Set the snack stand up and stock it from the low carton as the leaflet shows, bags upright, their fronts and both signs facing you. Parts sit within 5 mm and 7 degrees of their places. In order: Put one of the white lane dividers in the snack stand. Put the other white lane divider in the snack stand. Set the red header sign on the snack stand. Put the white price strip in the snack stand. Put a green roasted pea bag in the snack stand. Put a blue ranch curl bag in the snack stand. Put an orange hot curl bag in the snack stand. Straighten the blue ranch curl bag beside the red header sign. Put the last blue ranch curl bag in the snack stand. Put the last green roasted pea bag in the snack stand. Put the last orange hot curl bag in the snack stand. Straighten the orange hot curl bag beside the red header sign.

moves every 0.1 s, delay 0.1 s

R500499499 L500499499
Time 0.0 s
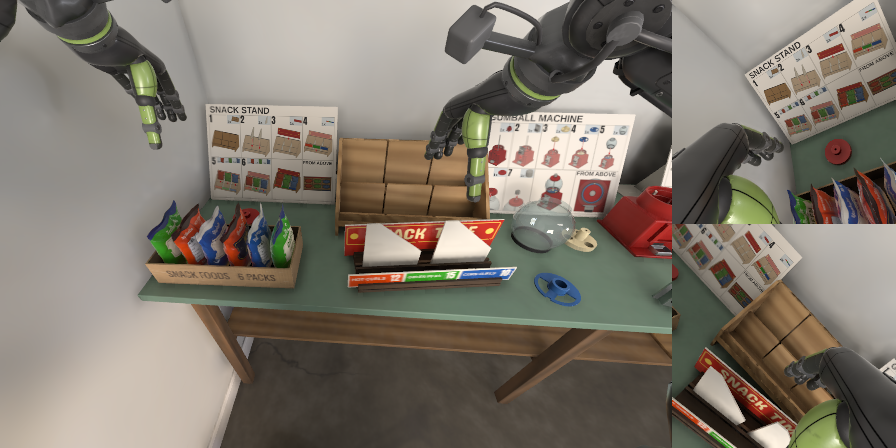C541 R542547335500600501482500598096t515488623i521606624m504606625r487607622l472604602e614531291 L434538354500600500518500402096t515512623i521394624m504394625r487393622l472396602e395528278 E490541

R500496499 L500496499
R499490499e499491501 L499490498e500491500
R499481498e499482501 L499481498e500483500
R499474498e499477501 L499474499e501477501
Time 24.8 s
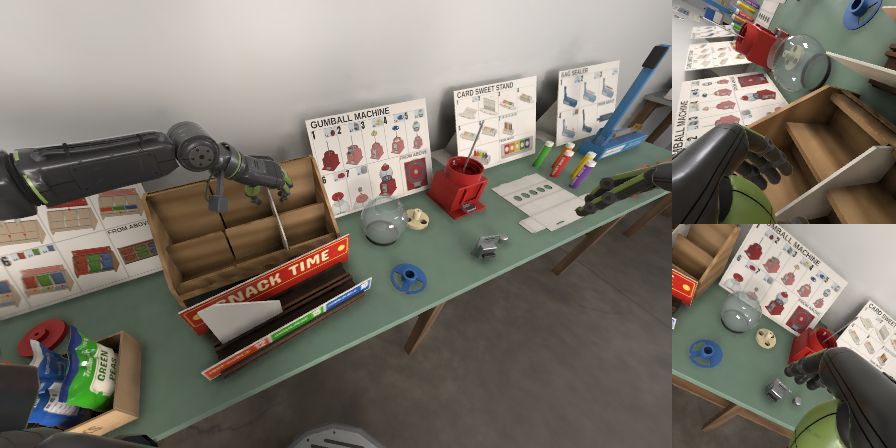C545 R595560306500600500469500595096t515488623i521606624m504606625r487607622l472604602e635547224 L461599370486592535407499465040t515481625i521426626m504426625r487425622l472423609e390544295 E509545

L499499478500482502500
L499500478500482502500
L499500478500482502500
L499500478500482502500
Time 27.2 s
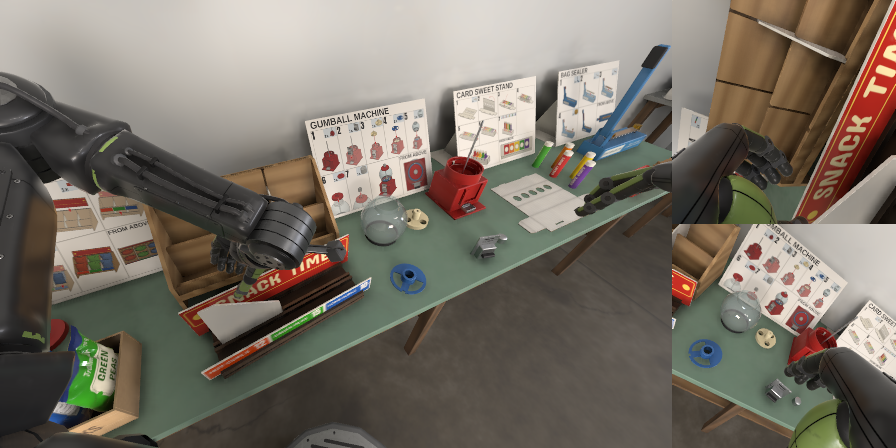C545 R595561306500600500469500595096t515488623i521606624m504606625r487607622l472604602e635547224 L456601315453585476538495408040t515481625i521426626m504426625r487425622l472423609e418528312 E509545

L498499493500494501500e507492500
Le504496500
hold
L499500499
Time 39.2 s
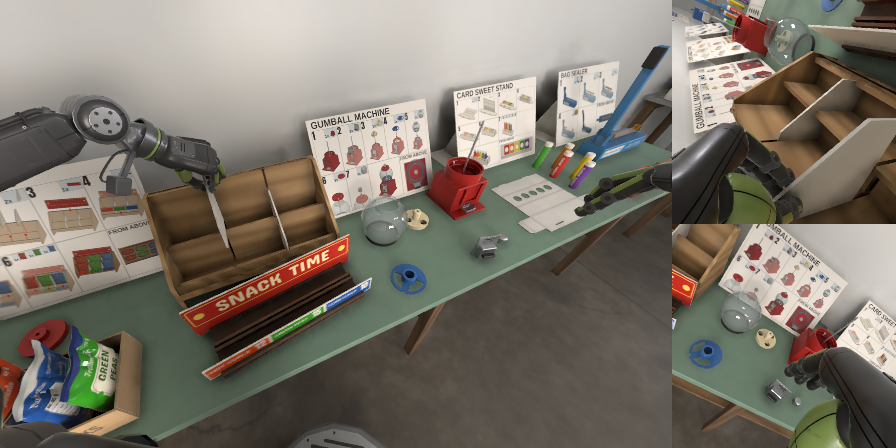C545 R595561306500600500469500595096t515488623i521606624m504606625r487607622l472604602e635547224 L429588367481591538405493471000t516462624i521448626m505449623r488453622l472451609e378544279 E509545

L500504498i501512496
hold
L500499499
Lt500483494i499513495
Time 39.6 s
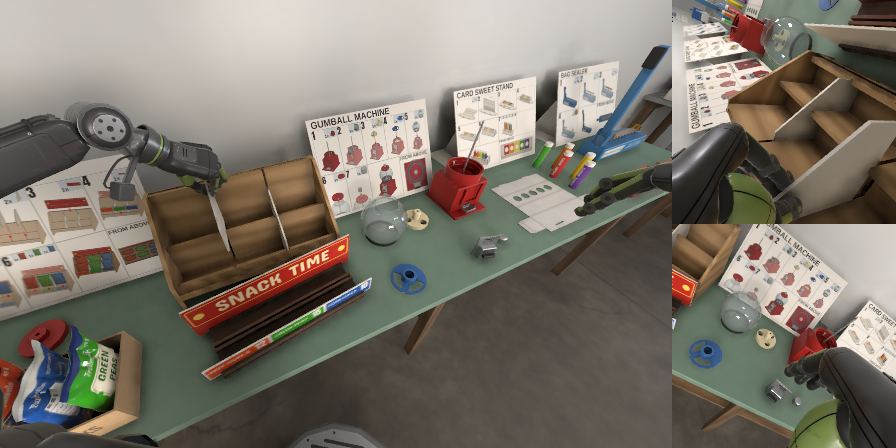C545 R595561306500600500469500595096t515488623i521606624m504606625r487607622l472604602e635547224 L429590367481591538405492471000t516463624i522448626m505449623r488453622l472451609e378545279 E509545

hold
hold
L500500499
L500501500499500499500
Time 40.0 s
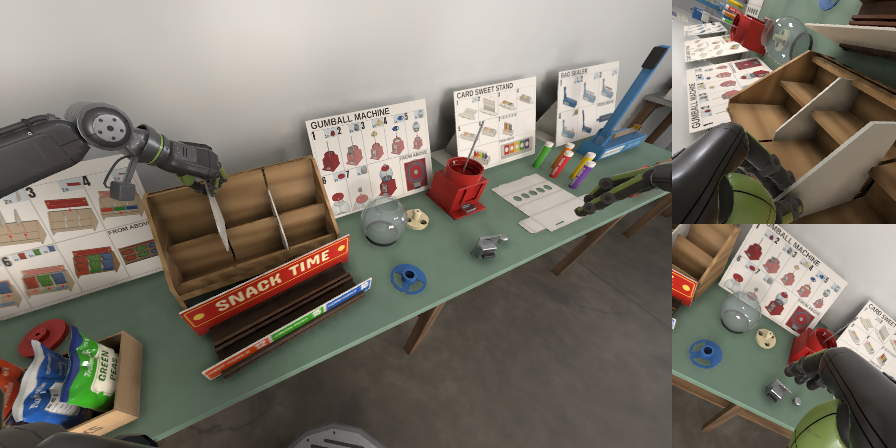C545 R595561306500600500469500595096t515488623i521606624m504606625r487607622l472604602e635547224 L429590367481591538405493471000t517463625i522449626m505450623r488453622l472451609e378545279 E509545

L499505500498500499500
L499510500498500499500
L500515498e501501502
L501518497
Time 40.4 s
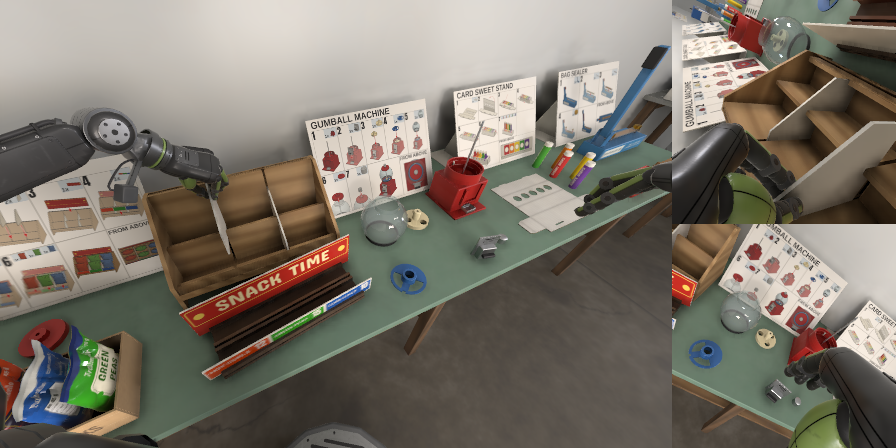C545 R595561306500600500469500595096t515488623i521606624m504606625r487607622l472604602e635547224 L429593367483592535405493471000t517463625i522449626m505450623r488453622l472451609e378546280 E509545

L501518496500500500500
L500517496
L500515497
L501514497
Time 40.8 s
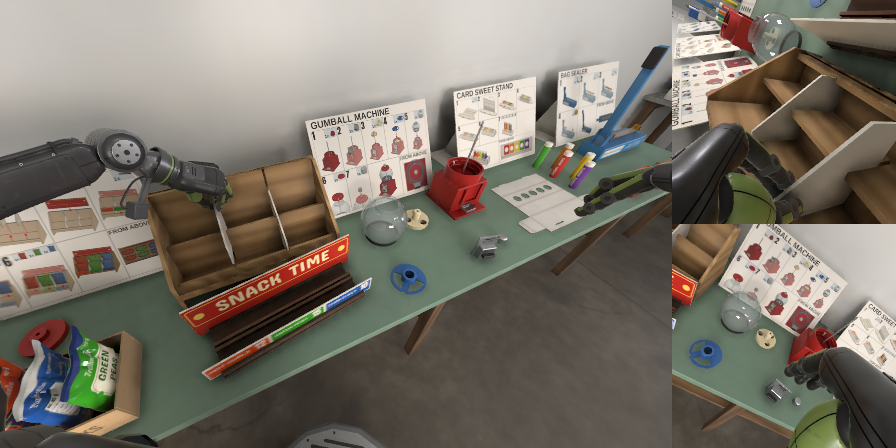C545 R595561306500600500469500595096t515488623i521606624m504606625r487607622l472604602e635547224 L430601366483592535405493471000t517463625i522449626m505450623r488453622l472451609e378547279 E509545

L501514497
L501513497
L501512497
L500510497
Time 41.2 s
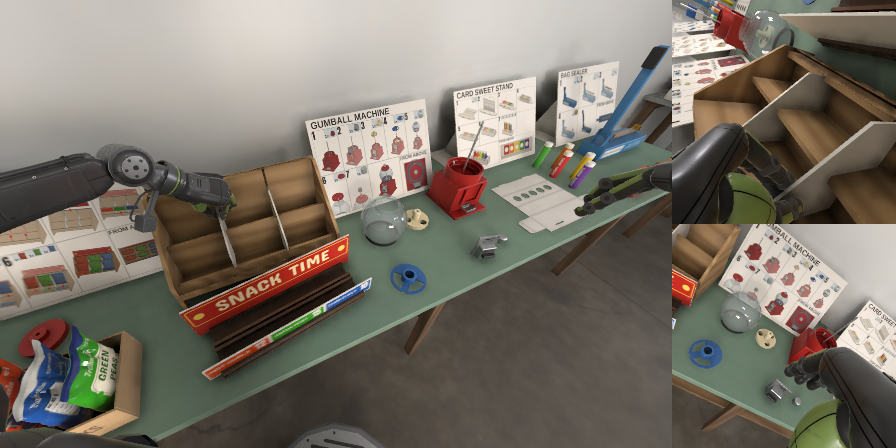C545 R595561306500600500469500595096t515488623i521606624m504606625r487607622l472604602e635547224 L431607365483592535405493471000t517463625i522449626m505450623r488453622l472451609e378548279 E509545

L500506497
L500504498t498483494
hold
hold
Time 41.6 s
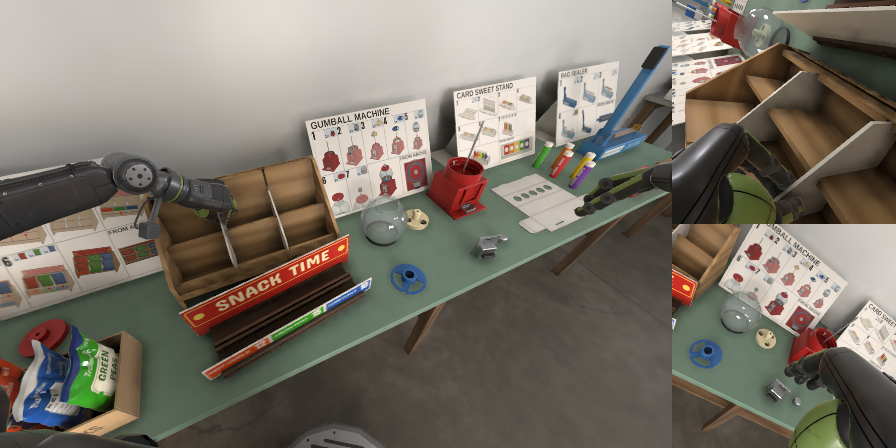C545 R595561306500600500469500595096t515488623i521606624m504606625r487607622l472604602e635547224 L431610365483592536405493471000t516463625i522449626m505450623r488453622l472451609e378549279 E509545

hold
Lt499487495i498510496r500502499
Lt500495499i499503499r500501500
Lt500501500i500499500m500499500r500499500l500499500
L499499499t500503500i500497500m500496500r500496500l500496500
Lt500505499i501492501m500494500r500495500l500495500
L500499499t499514499i501481498m500487501r499477502l499479501
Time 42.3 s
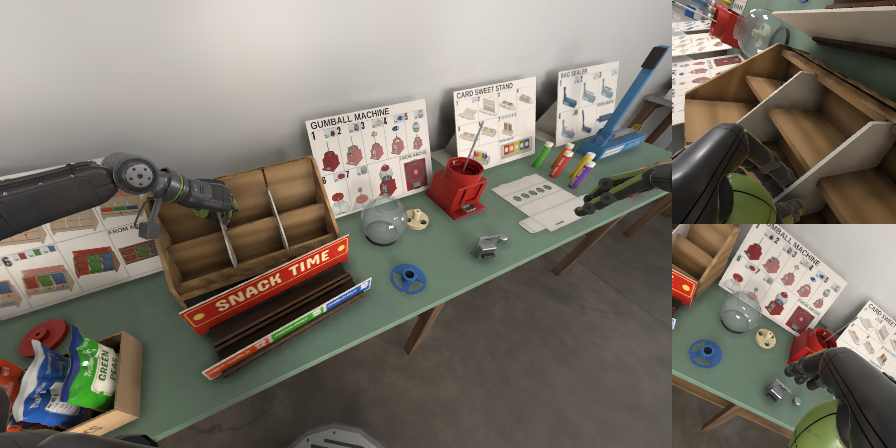C545 R595561306500600500469500595096t515488623i521606624m504606625r487607622l472604602e635547224 L431610365483592535405493471005t516466625i522446626m505446623r488450622l473448609e378549279 E509545

Lt499511500i499483499m500486502r500482500l500482500
Lt499506500i499490499r500486500l500487500
Lt499500500r501496498l501495499
Lt500498500i499501500
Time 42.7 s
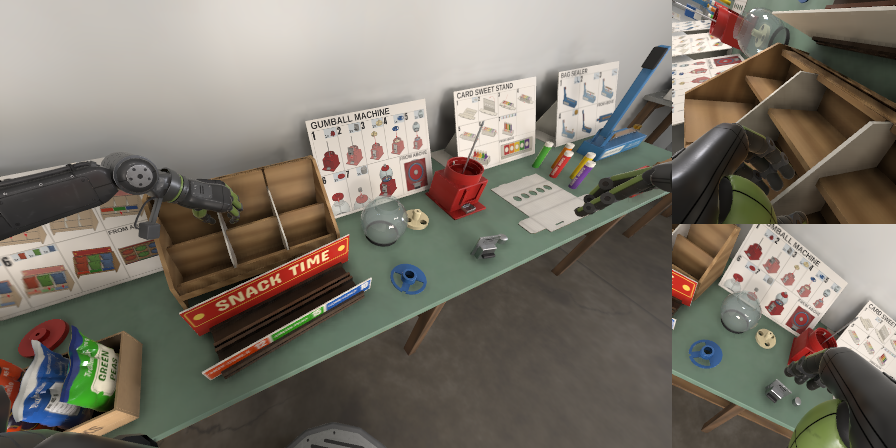C545 R595561306500600500469500595096t515488623i521606624m504606625r487607622l472604602e635547224 L431610364483592535405493471030t515476624i522430625m505433625r487432622l472431609e378549279 E509545

Lm499499500
L500498499t500499500i500501500r500499500
L500497498i500501500
L501494497
L501491496
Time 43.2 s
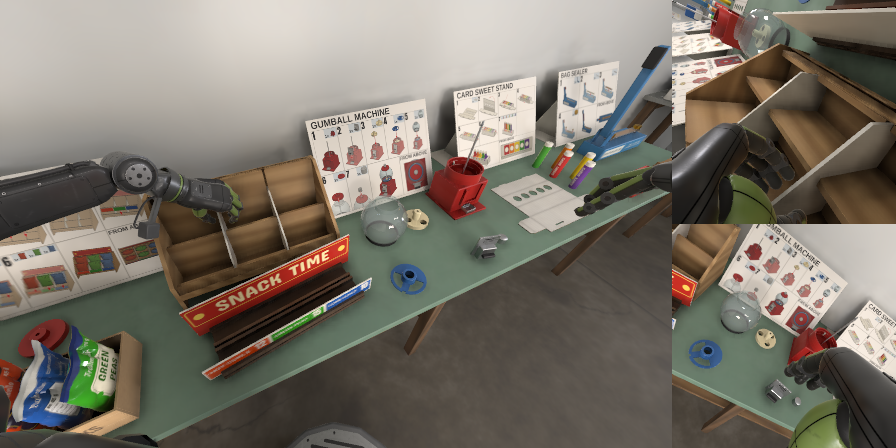C545 R595561306500600500469500595096t515488623i521606624m504606625r487607622l472604602e635547224 L431610364483592535405493471028t515475624i521432625m504432625r488431621l473429609e378549279 E509545

L503485493
L504480491500498500500
L507478489500495499500e498492494
L509481488499493498500e498494495
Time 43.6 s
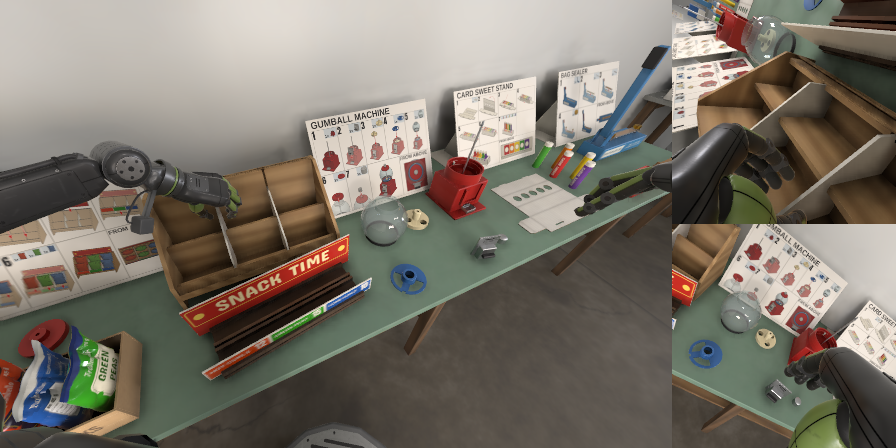C545 R595561306500600500469500595096t515488623i521606624m504606625r487607622l472604602e636547224 L433602361482592535406494468028t515475624i521432625m504432625r488431621l473429609e376547276 E509545

L511487488499489497500e498496495
L511494488499485496500e499499497
L512498489499483495500
L513502490498482495500
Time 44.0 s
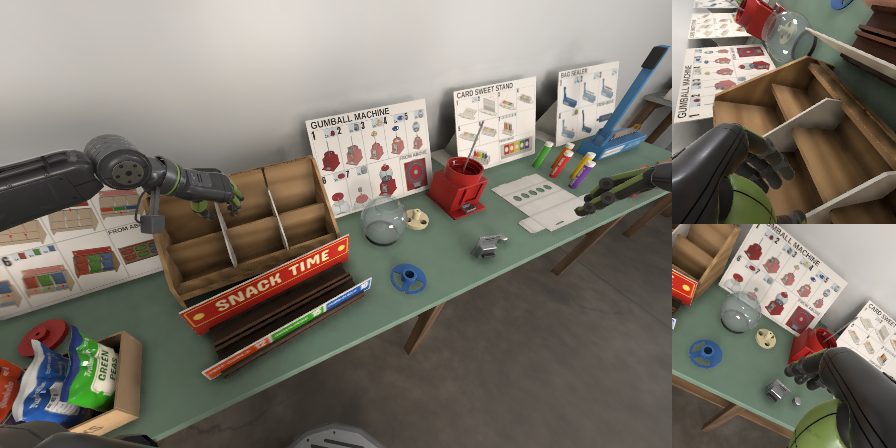C545 R595561306500600500469500595096t515488623i521606624m504606625r487607622l472604602e635547224 L437598357481593531412498452028t515475624i521432625m504432625r488431621l473429609e376546275 E509545

L513503490498482495500
L513502490499482495500
L513502489499482495500
L513502489499481495500
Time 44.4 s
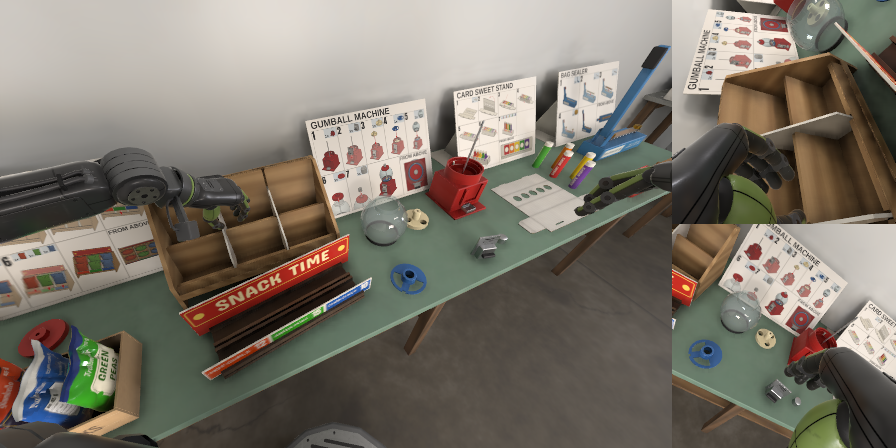C545 R595561306500600500469500595096t515488623i521606624m504606625r487607622l472604602e635547224 L443600352480595523428502431028t515475624i521432625m504432625r488431621l473429609e376547276 E509545

L513502489498481495500
L513502489498482495500
L512502490499482496500
L512502490499481496500
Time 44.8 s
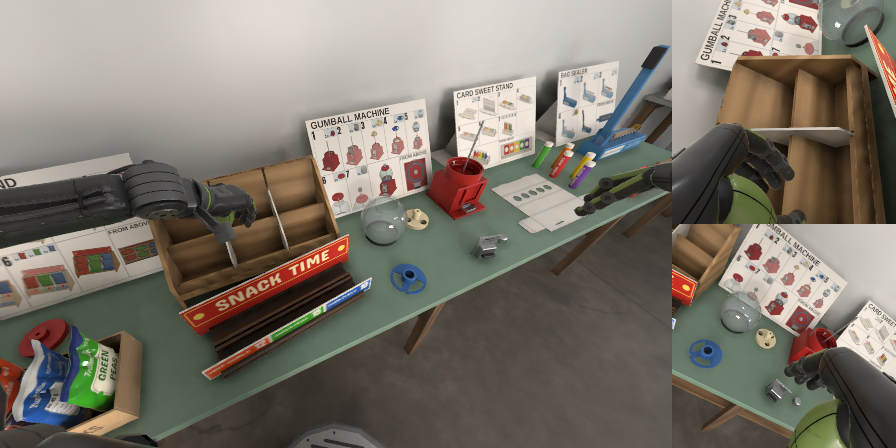C545 R595561306500600500469500595096t515488623i521606624m504606625r487607622l472604602e635547224 L449602347482597515453505412028t515475624i521432625m504432625r488431621l473429609e379546281 E509545

L512503490499481495500
L512503489498482495500e512494517
L512502489498482495500
L512502490499481495500
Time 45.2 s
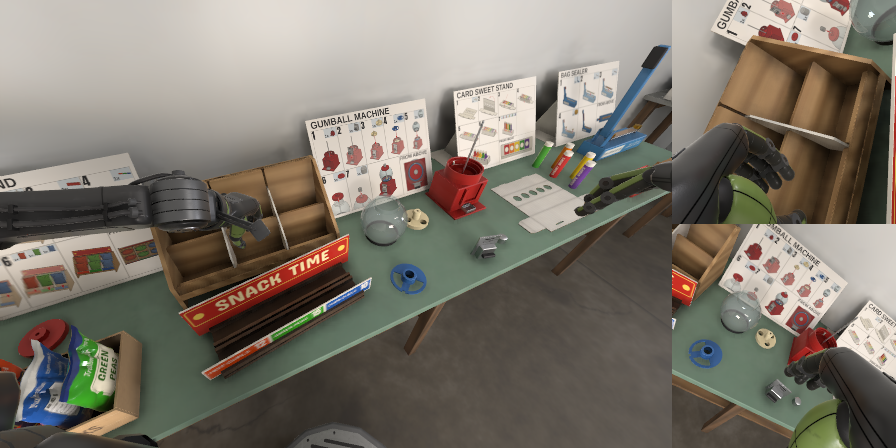C545 R595561306500600500469500595096t515488623i521606624m504606625r487607622l472604602e635547224 L454603344485598509475505403028t515475624i521432625m504432625r488431621l473429609e382545287 E509545

L513503489499481495500
L512503489498482496500
L512502490498482496500
L512502489499482495500
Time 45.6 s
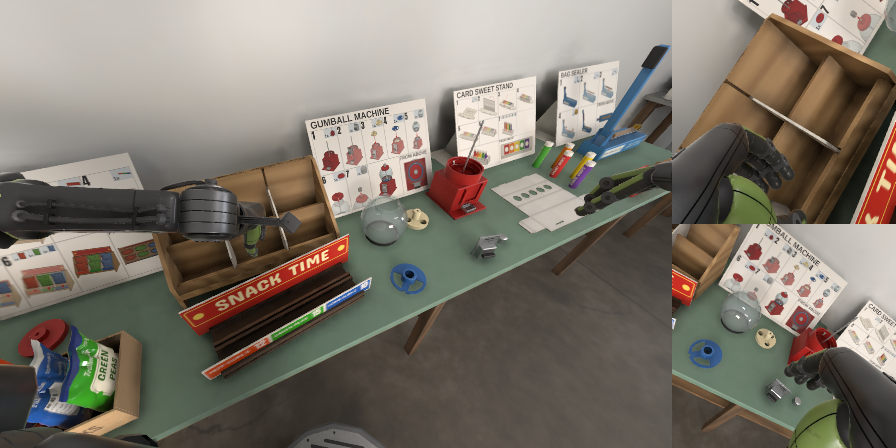C545 R595561306500600500469500595096t515488623i521606624m504606625r487607622l472604602e635547224 L459604339490599504504504400028t515475624i521432625m504432625r488431621l473429609e389544295 E509545

L512503489499482495500
L511503490498483496500
L509502491499485496500
L508501492499487497500e515498512
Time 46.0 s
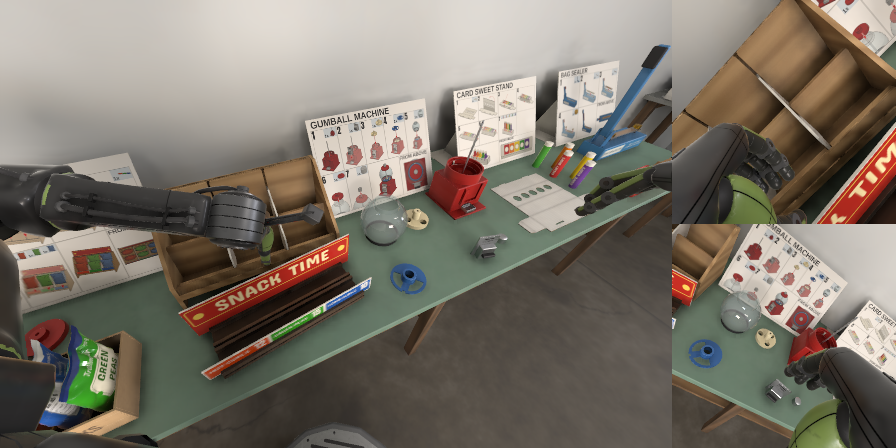C545 R595561306500600500469500595096t515488623i521606624m504606625r487607622l472604602e635547224 L465606335496600501529502404028t515475624i521432625m504432625r488431621l473429609e397545303 E509545

L505501494499491498500
L502500497500494499500
L500500498500497499500
hold
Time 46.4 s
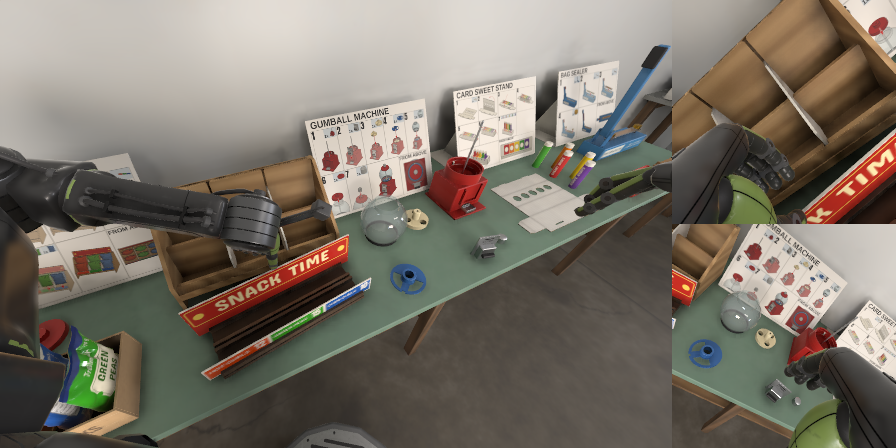C545 R595561306500600500469500595096t515488623i521606624m504606625r487607622l472604602e635547224 L467607333500600500541500409028t515475624i521432625m504432625r488431621l473429609e402545307 E509545

hold
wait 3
L498499499
hold
hold
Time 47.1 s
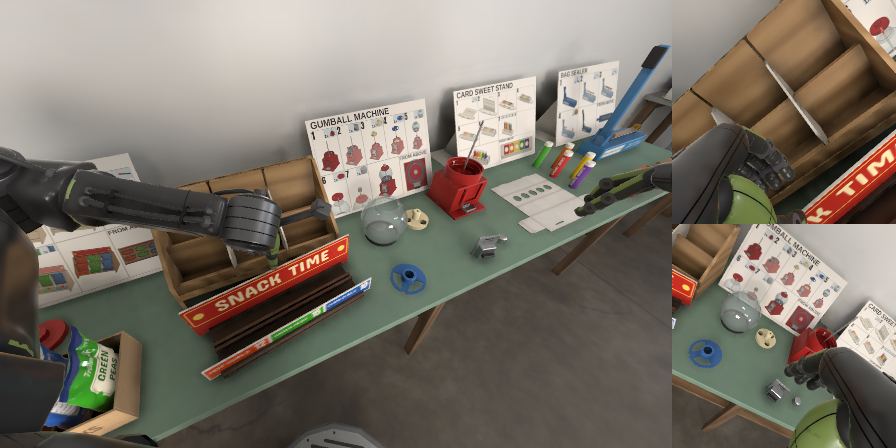C545 R595561306500600500469500595096t515488623i521606624m504606625r487607622l472604602e635547224 L467607333500600500541500409028t515475624i521432625m504432625r488431621l473429609e402545306 E509545

hold
L500503501t500496500i500505500m500504500r500505500l500505500
L501508503
L501515503t500496500i500505500m500504500l500505500
L501520503t500496500i500504500m500504500r500504500l500504500
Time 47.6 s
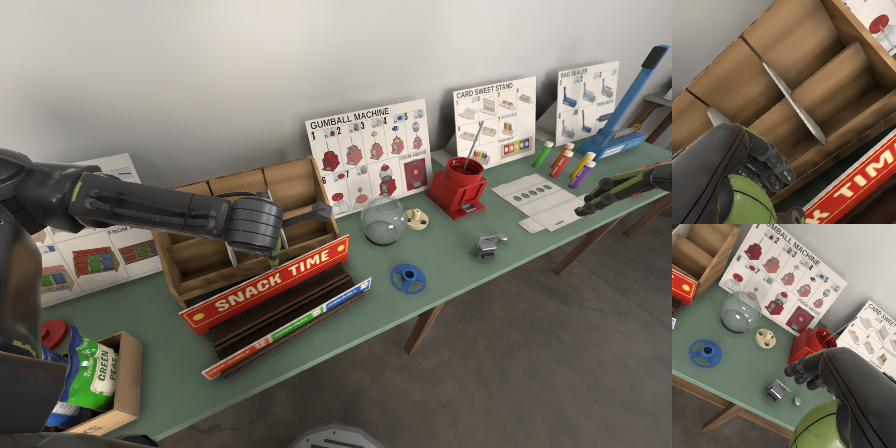C545 R595561306500600500469500595096t515488623i521606624m504606625r487607622l472604602e635547224 L467610334500600500541500409020t515471624i521436625m504436625r488436621l473434609e402547307 E509545

L500523501
L499522500t500499500i500501500m501500500
L499515499t500494499i500504499m500501500
L499508499t500499500i500501500
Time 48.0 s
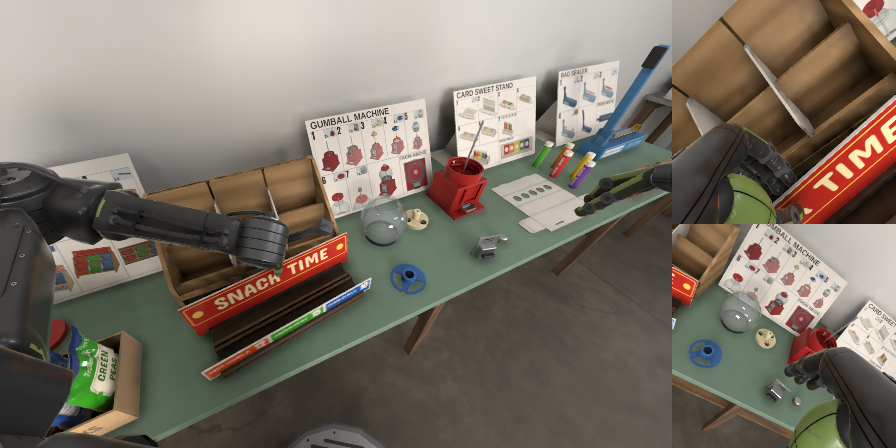C545 R595561306500600500469500595096t515488623i521606624m504606625r487607622l472604602e635547224 L468619335500600500541500409015t515469624i521439625m504438625r488438621l473437609e403551308 E509545

L499504499t500495499i500503499m500502500
Lt500502500i500499500m500499500
Lt500501500i500499500m500500501
Lt500502501i500498501
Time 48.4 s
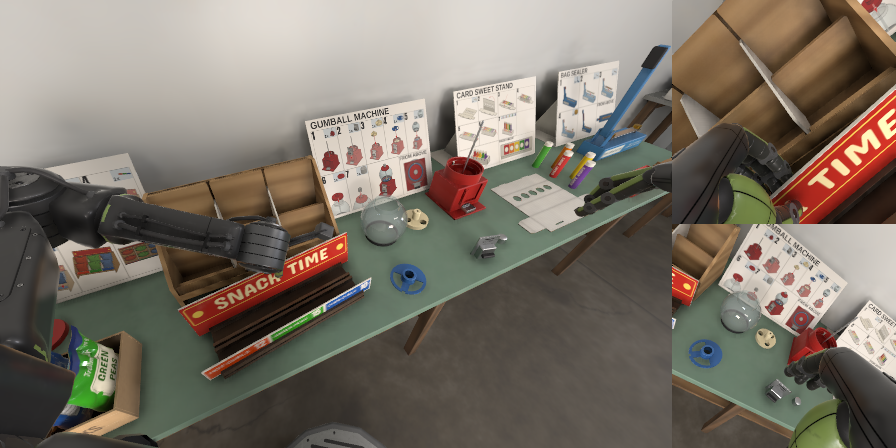C545 R595561306500600500469500595096t515488623i521606624m504606625r487607622l472604602e635547224 L468620335500600500541500409011t515466624i521441625m504439625r488438621l473437609e404553308 E509545

hold
Lt499498501i500502500m500503500r499503500l500503500
Lt500494500i500505499m500505498r499504499l500505499
Lt500493499i500505498m500505498r500505499
Lt501491498i500505498m500505498r501505498l501505499
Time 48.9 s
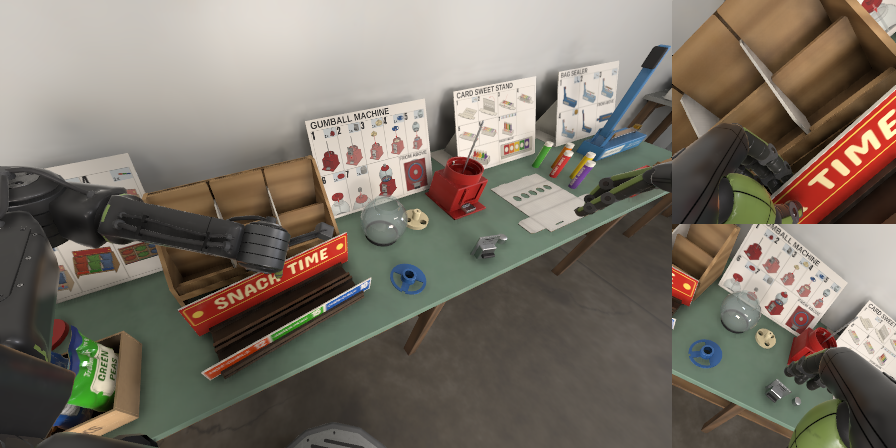C545 R595561306500600500469500595096t515488623i521606624m504606625r487607622l472604602e635547224 L468620335500600500541500409007t515465625i521442625m504442625r487441621l473440609e404553308 E509545

Lt502489497i500505498m501505497r501504499l500504499
Lt501490497m501505497r500504499l500503499
Lt501490497m500505497r500504499l501503499
Lt500489496m500505497r500504499
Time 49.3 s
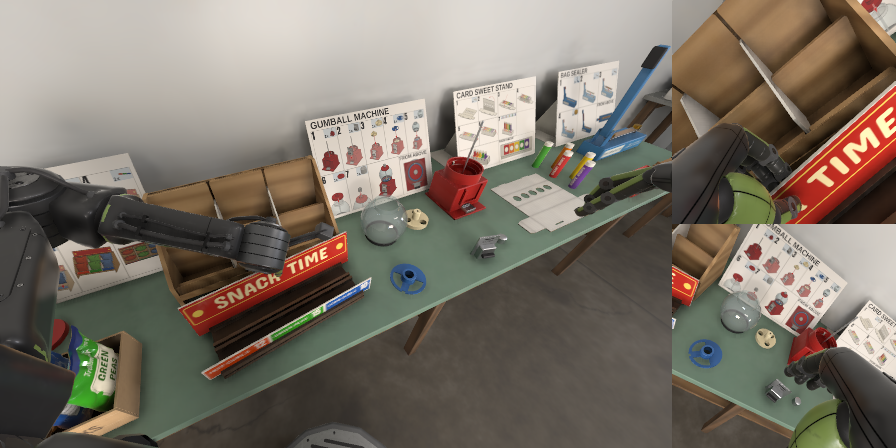C545 R595561306500600500469500595096t515488623i521606624m504606625r487607622l472604602e635547224 L468620335500600500541500409000t515461624i521445624m504447622r488447619l473445607e404553308 E509545

Lt500488496i500504499l501502500
hold
Lt500487495r501503498l500501500
Li500505498
hold
Le501496500
L499496499
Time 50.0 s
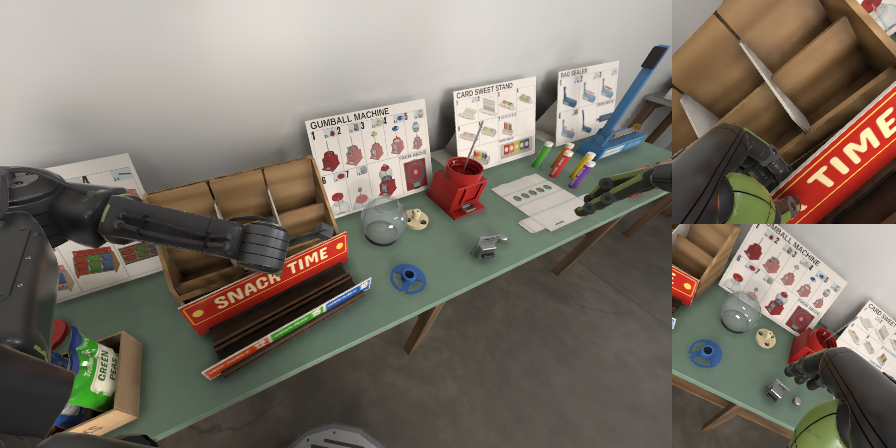C545 R595561306500600500469500595096t515488623i521606624m504606625r487607622l472604602e635547224 L468620335500600500541500409000t515461624i522446624m504447622r488449618l474447607e404552308 E509545

L499493499
L499488500
L498481500499500499500
L498473500499501499500
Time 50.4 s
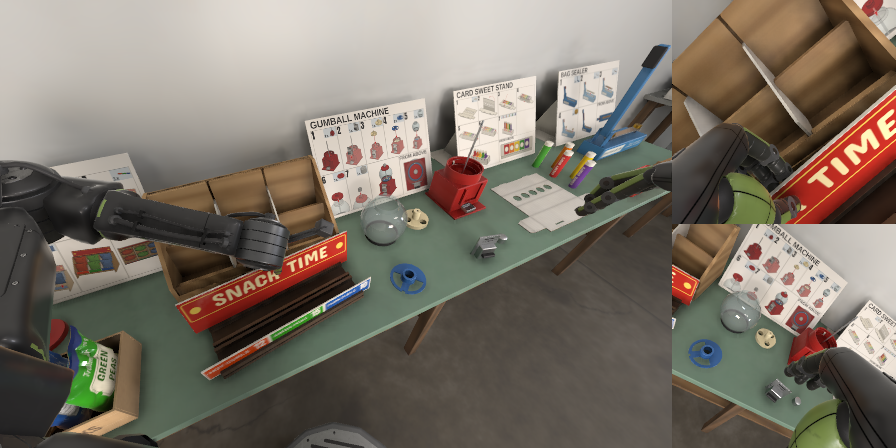C545 R595561306500600500469500595096t515488623i521606624m504606625r487607622l472604602e635547224 L468617335500600500541500409000t515461624i522445624m504447622r488449618l474447607e403549308 E509545

L497466502
L494462508499501499500i500503499m500504499r500500501e490480491
L491460514498501498500r499499501e487480488
L487460521498502498500e487484487
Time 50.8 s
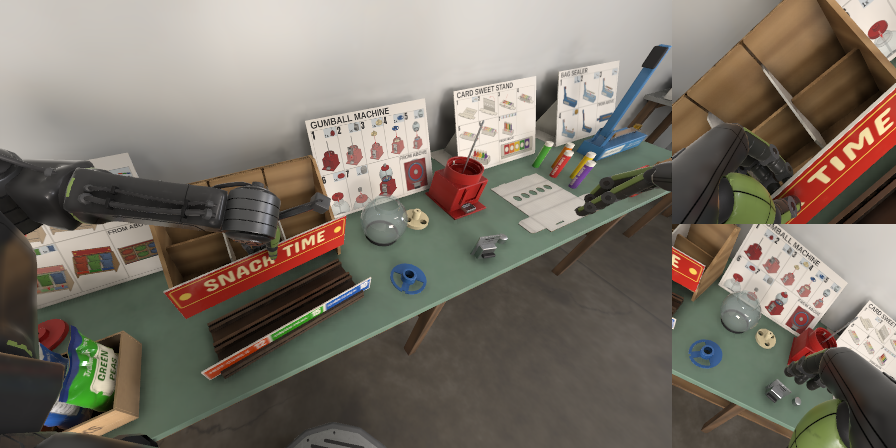C545 R595561306500600500469500595096t515488623i521606624m504606625r487607622l472604602e635547224 L466602338502600498540498408000t515461624i522445624m504448622r488450618l474447607e399542304 E509545

L483462527498502499500m501505497e489487488
L480466533498502499500e491490490
L479468536498502498500r501501499
L478468538498502498500
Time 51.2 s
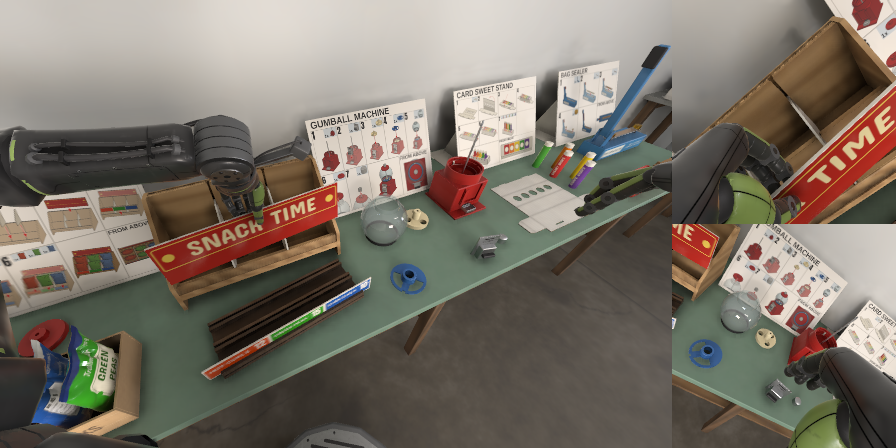C545 R595561306500600500469500595096t515488623i521606624m504606625r487607622l472604602e635547224 L460589348503600495538494408000t515461624i522445624m505448622r488449619l474447607e395538300 E509545

L478468537
L478468537499501499500
L478468537499502498500
L478469537499502498500
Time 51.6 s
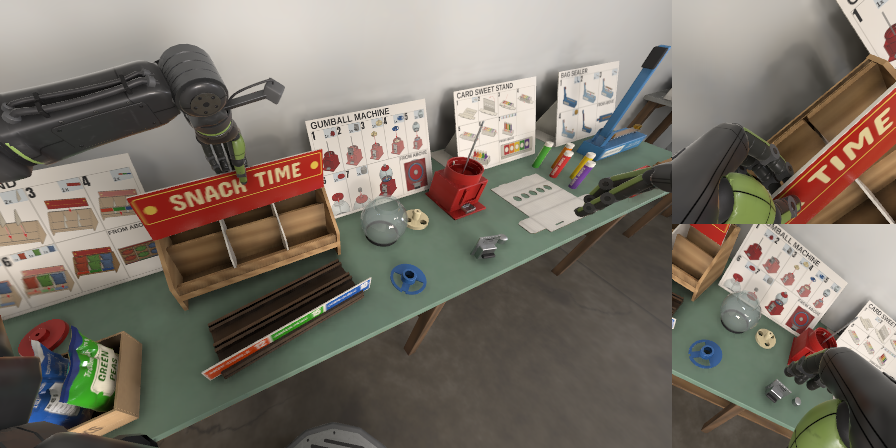C545 R595561306500600500469500595096t515488623i521606624m504606625r487607622l472604602e635547224 L451575365505599492535490407000t515461624i522445624m505448622r488450618l474447607e395535299 E509545

L479470537499502499500e515487508
L479473535498502499500e518488510
L481478532499501499500
L484489527499501499500
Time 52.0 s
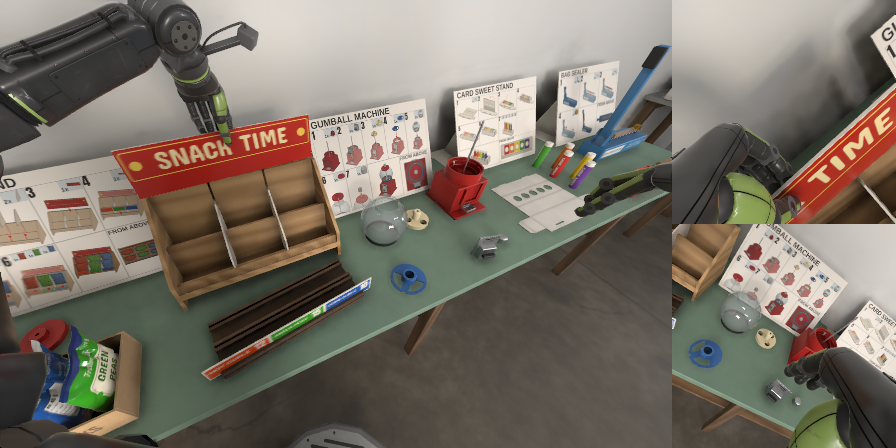C545 R595561306500600500469500595096t515488623i521606624m504606625r487607622l472604602e635547224 L441562382508599488532486406000t515461624i522445624m505448622r488450618l474447607e403530304 E509545

L487500521499501499500
L491508513499501499500
L494511507500501499500
L497512503
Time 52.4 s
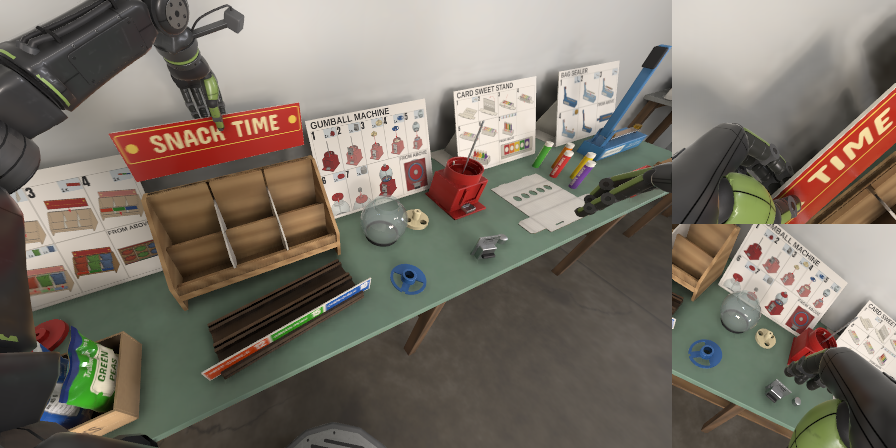C545 R595561306500600500469500595096t515488623i521606624m504606625r487607622l472604602e635547223 L437562390509598485530483406000t515461624i522445624m505448622r488450618l474447607e407531307 E509545

L498510500500500500500
hold
L500501498
hold
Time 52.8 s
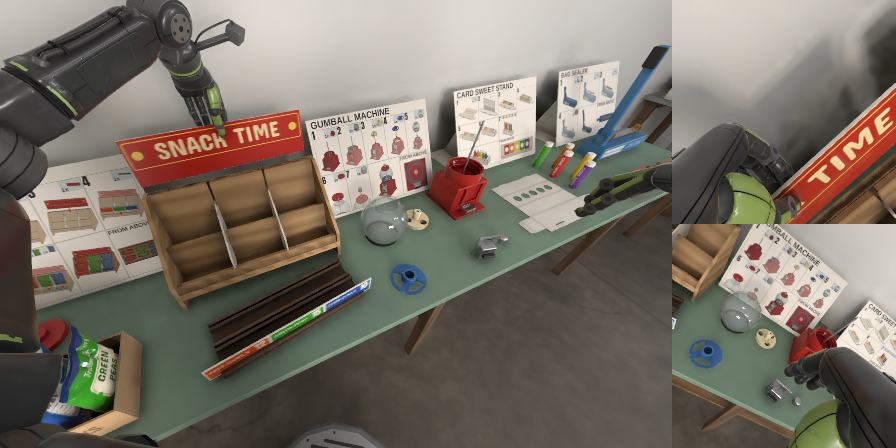C545 R595561306500600500469500595096t515488623i521606624m504606625r487607622l472604602e635547223 L436566391510598485529483406000t515461624i522445624m505448622r488450618l474447607e407533307 E509545

hold
L499499499
hold
L500498498500501499500
L501498496
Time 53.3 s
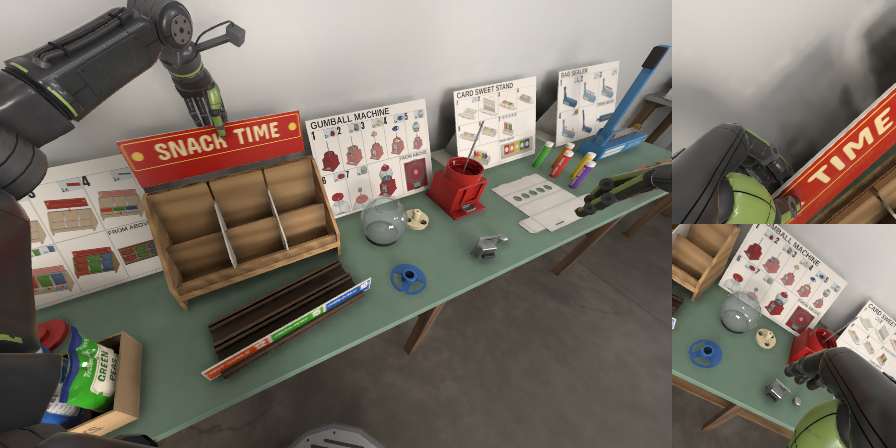C545 R595561306500600500469500595096t515488623i521606624m504606625r487607622l472604602e635547223 L436566391510598485529483406000t515461624i522445624m505448622r488450618l474447607e406534307 E509545

L501499495501502498500
L502501495501502498500
L501502495501502498500
L501502495501501498500
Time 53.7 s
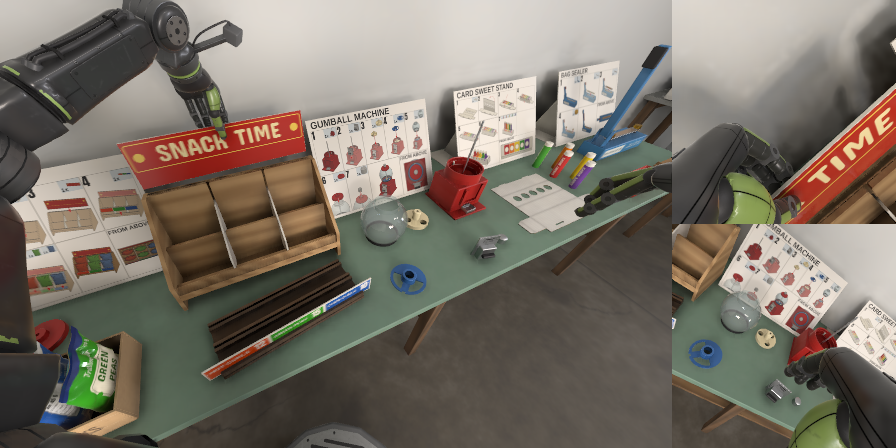C545 R595561306500600500469500595096t515488623i521606624m504606625r487607622l472604602e635547223 L437567390512598486527483405000t515461624i522445624m505448622r488450618l474447607e404534306 E509545

L500503496
L500504497
L500505498
L500505498
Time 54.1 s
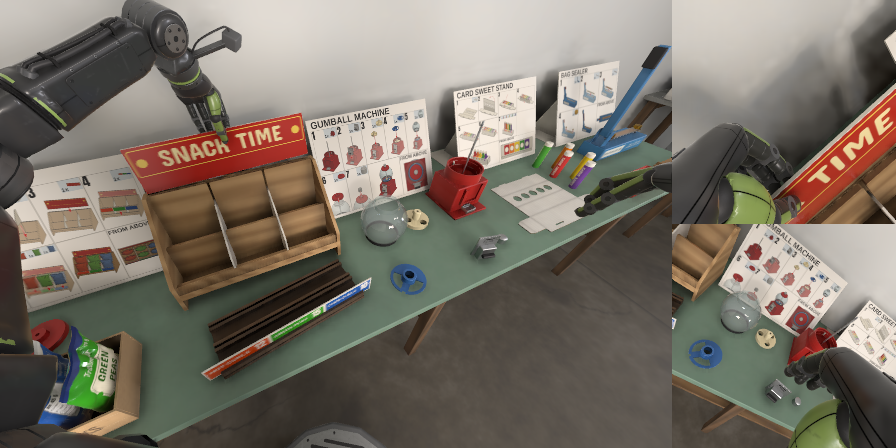C545 R595561306500600500469500595096t515488623i521606624m504606625r487607622l472604602e635547223 L437569389513598486526483405000t515461624i522445624m505448622r488450618l474447607e402536305 E509545

L500505498
L500504499
L500506499499501501500
L499499499500500500500
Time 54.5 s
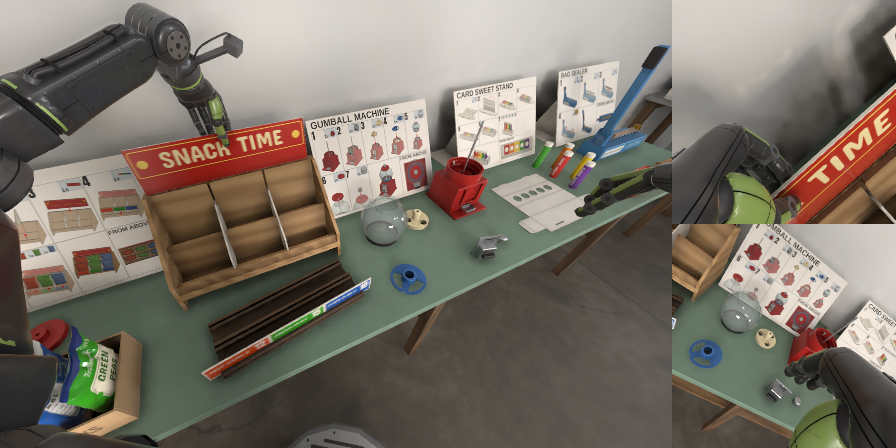C545 R595561306500600500469500595096t515488623i521606624m504606625r487607622l472604602e635547224 L438570389513598487526484405000t515461624i522445624m505448621r488450618l474447607e402536305 E509545

L499498499
L499499499
hold
hold
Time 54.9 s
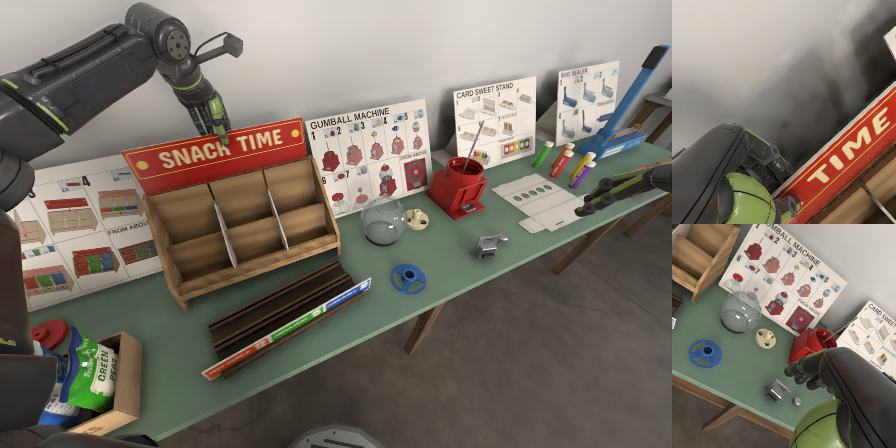C545 R595561306500600500469500595096t515488623i521606624m504606625r487607622l472604602e635547224 L438570389513598487526484405000t515460624i522444624m505448621r488450618l474447607e402536305 E509545

hold
L499497499
L499495499
L500493500
